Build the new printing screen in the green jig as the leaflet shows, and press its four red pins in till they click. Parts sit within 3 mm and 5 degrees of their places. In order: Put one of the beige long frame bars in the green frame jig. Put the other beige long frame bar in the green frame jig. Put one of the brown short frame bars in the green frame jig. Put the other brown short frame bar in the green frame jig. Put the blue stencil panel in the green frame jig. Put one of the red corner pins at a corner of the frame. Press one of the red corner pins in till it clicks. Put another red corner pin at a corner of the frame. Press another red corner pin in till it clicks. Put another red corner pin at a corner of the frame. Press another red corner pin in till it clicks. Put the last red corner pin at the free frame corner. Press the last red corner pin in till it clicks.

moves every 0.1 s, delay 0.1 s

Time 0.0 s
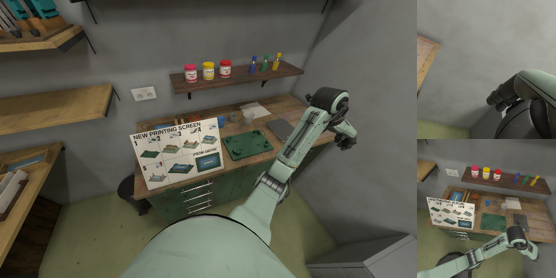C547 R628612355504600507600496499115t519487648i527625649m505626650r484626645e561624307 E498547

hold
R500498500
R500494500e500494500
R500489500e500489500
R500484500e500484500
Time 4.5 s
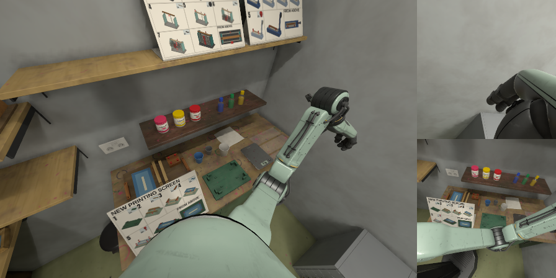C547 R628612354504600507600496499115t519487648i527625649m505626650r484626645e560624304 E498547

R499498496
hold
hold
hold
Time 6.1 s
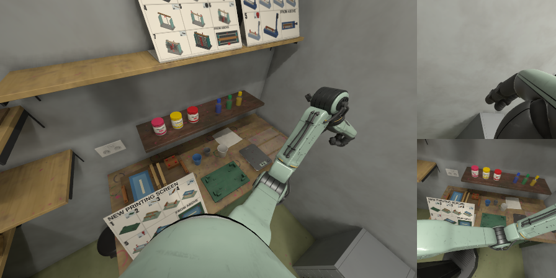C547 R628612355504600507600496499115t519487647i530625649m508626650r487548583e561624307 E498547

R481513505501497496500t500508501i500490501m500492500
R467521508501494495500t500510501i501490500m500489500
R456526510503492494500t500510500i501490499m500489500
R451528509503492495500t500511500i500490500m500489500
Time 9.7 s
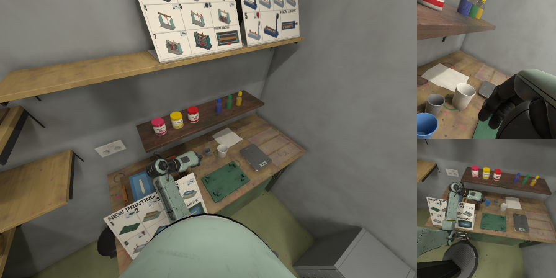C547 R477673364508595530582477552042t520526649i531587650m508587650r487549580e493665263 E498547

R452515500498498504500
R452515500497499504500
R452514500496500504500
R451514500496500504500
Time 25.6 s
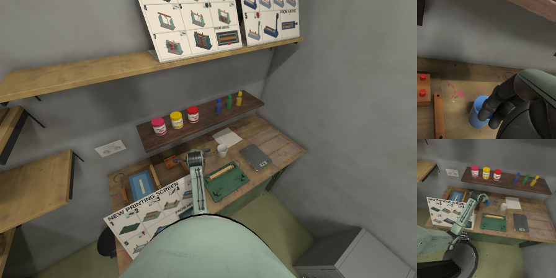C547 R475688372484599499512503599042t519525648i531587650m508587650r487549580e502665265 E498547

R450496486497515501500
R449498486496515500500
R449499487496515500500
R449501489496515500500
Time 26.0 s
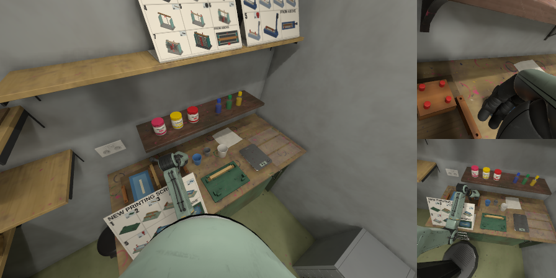C547 R456687366484599499532507594042t519525648i531587650m508587650r487549580e494664267 E498547

R449505491496515499500
R449507493495515498500
R450510496495516498500
R453513499496516498500
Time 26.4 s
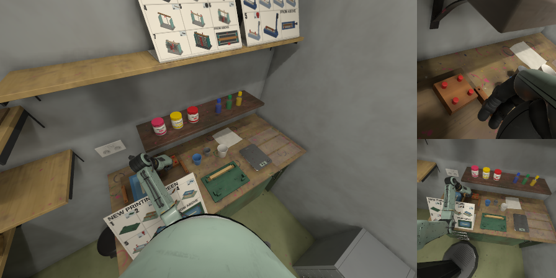C547 R431689361486599496557511582042t519525648i531587650m508587650r487549580e481660274 E498547

R460515503496513498500
R468515506497511498500
R473515508497511498500
R480516510498509498500
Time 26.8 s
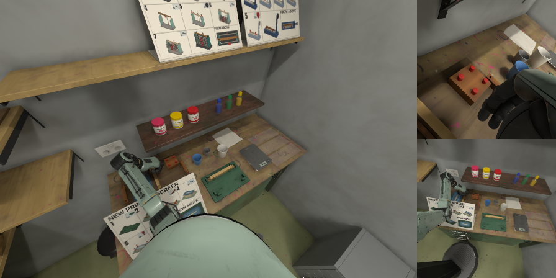C547 R414696362489599494573512568042t519525648i531587650m508587650r487549580e465651283 E498547

R487517512499507499500
R490519512499506500500
R491518512499506500500
R497519512499505500500
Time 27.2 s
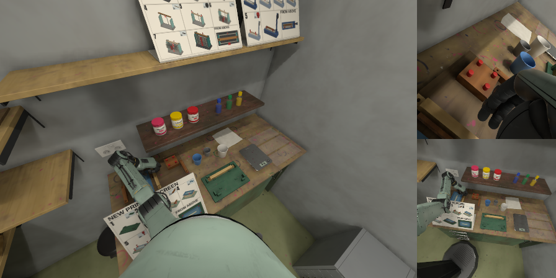C547 R408704367490599492580512558042t519525648i531587650m508587650r487549580e455641290 E498547

R504521513500505500500
R505516509
R502506503501501501500
hold
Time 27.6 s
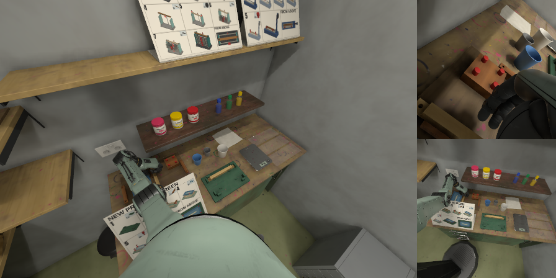C547 R408712371490599492583512554042t519525648i531587650m508587650r487549580e451633297 E498547

hold
R506502490499499494500
R510505482498499489500
R507512486498500492500
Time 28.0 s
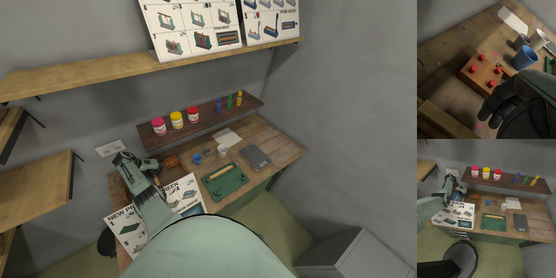C547 R410712369496600492584508554042t519525648i531587650m508587650r487549580e451634296 E498547

R503517495
R501517499
R501515500
R500508500
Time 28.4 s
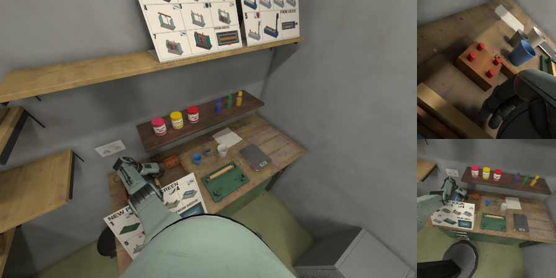C547 R412719366500600491584505554042t519525648i531587650m508587650r487549580e448632296 E498547

R500502500
hold
hold
Rt500503501i499495500m500496500
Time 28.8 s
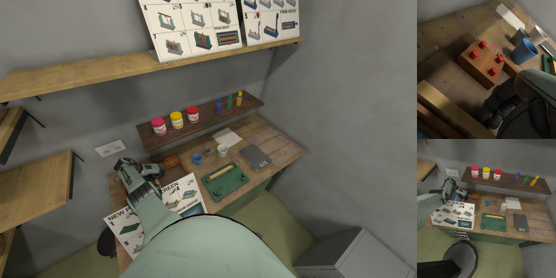C547 R412721366500600491584505554042t519525648i531587650m508587650r487549580e447630297 E498547

Rt500506501i499492500m500493500
Rt500510500i500489500m500490500
Rt500511500i500489500m500489500
Rt500511500i500494500m500494500
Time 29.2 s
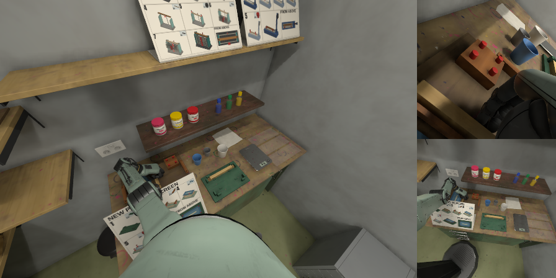C547 R412721366500600491584505554027t519532649i531578650m508579650r487549580e447630297 E498547

Rt500504500i500495500m500494500
Rt500500499i500497499m500499499
Rt501512496i499491497m500493497r500500498
Rt503524491i498487495m499489494r500500496
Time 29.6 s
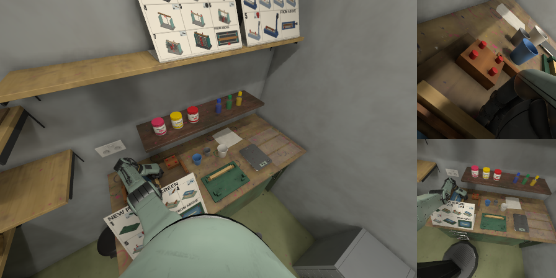C547 R412721366500600491584505554018t519536649i531573650m508573650r487549580e447630297 E498547

Rt503529489i498486495m499488494
R500497500t504529489m499488495r500500496
R500493500i497485494m499487494r500500497
R497487499500499500500r500500497
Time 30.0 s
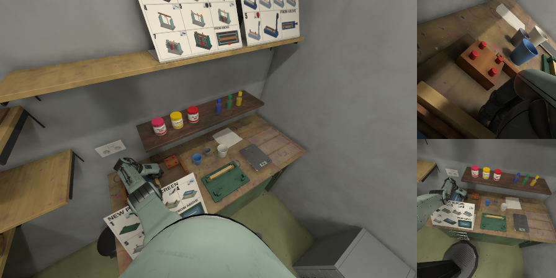C547 R412720366500600491584505554014t519539648i531572650m508572649r487549575e448630297 E498547

R493480497499498499500t503527490i497486495m499488495r500501497
R493475494498497498500t503526491r500501497
R497474492498495499500t503525491m500489495r500501497
R502476491498493499500t503524491i498487495r500501497
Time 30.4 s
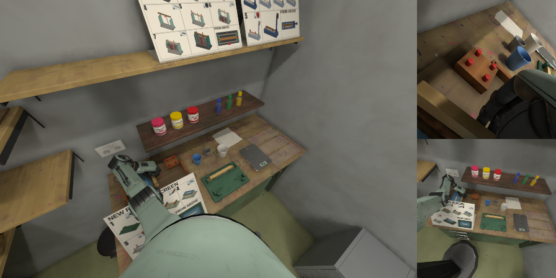C547 R410711364502599489582505557014t519539648i530572650m508572649r486550571e449633294 E498547

R505476490499493499500t503523492m500489496r500501497
R512478492499492499500m499490496r500501498
R518480493499491499500
R521481494499490499500t503522493i498488496r500501499
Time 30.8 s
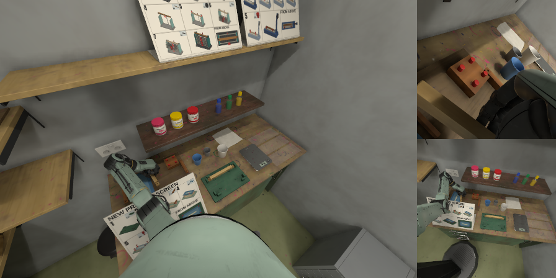C547 R413700361504599488575505566014t519539648i531572650m508573649r486551568e454642288 E498547

R526482495500489499500
R533483497500488500500
R538484498499487500500t503521493
R544486500499485499500
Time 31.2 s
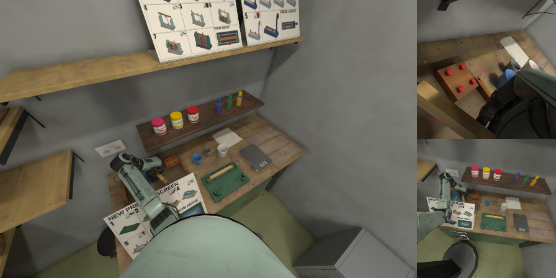C547 R424693359506599489564505577014t519539648i530572650m508573649r486552567e466651281 E498547

R549489503499484499500
R552492504499484500500
R553493505500484500500
R553496506500485499500
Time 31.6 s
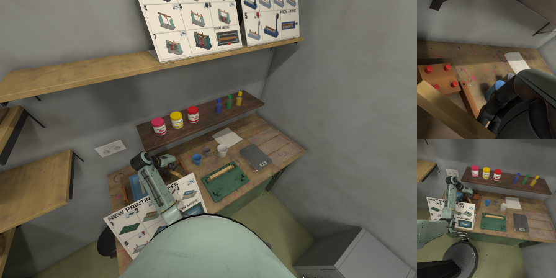C547 R447688360509599489541506591014t519539648i530572650m508573649r486552567e481659275 E498547

R552498507499486499500
R552500507499486500500
R552501506499485500500
R552503505500486500500
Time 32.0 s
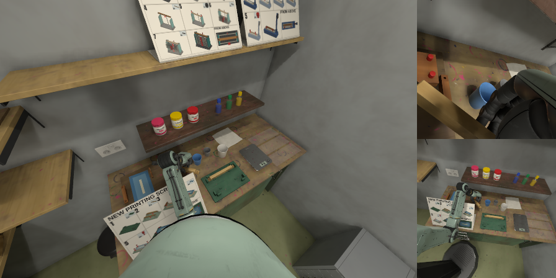C547 R471687364511599490519507598014t519539648i530572650m508572649r486552567e493664269 E498547

R552504505500486500500
R552506504500486500500
R552508504500487500500
R552509502499487500500
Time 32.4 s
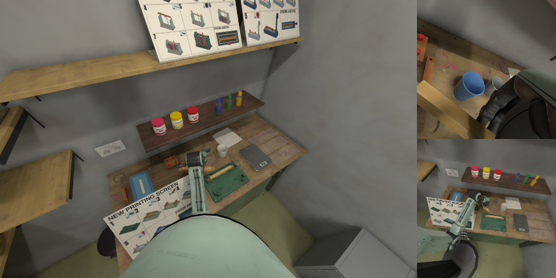C547 R494689367512599492497508600014t519539648i530572650m508572649r486552567e502665264 E498547

R552510500499487500500
R551512499500487500500
R550514496501487500500
R550516493501488500500
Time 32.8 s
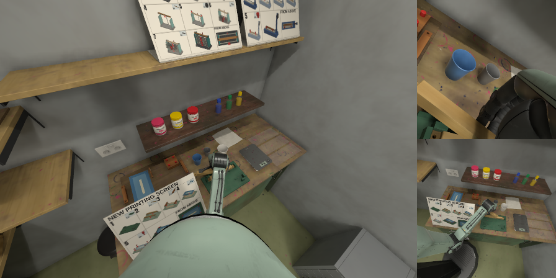C547 R516694367513599494477509597014t519539648i530572650m508573649r486552567e508666263 E498547

R549518490500488501500
R547520487501487501500
R543522484501486501500
R532522484501488501500
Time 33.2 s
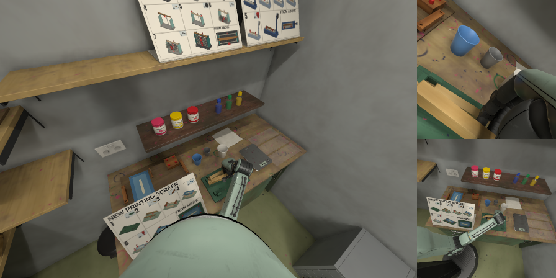C547 R538703363511599498458507591014t519539648i530572650m508573649r486552567e514665263 E498547

R520518487500491501500
R509511492500494501500
R502503498500498500500
hold
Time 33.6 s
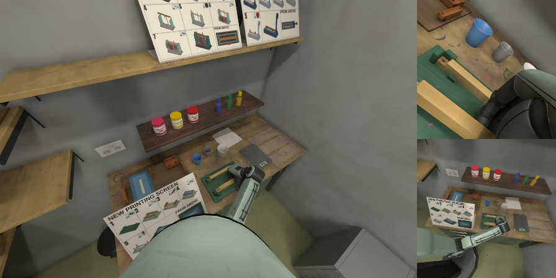C547 R545709358509600500447505585014t519539648i530572650m508573649r486552567e517665263 E498547

hold
R500502501502500500500
R500504501503500500500
R500503501502500500500
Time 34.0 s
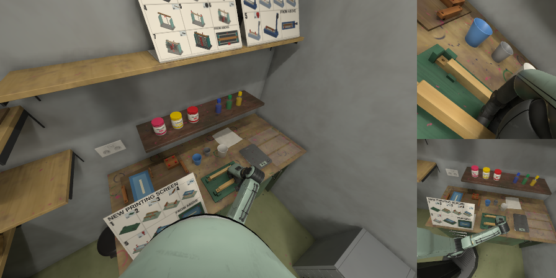C547 R545710359510600502447504585014t519539648i530572650m508573649r486552567e517665262 E498547

hold
R499502500501500500500
R499504499
R498503499
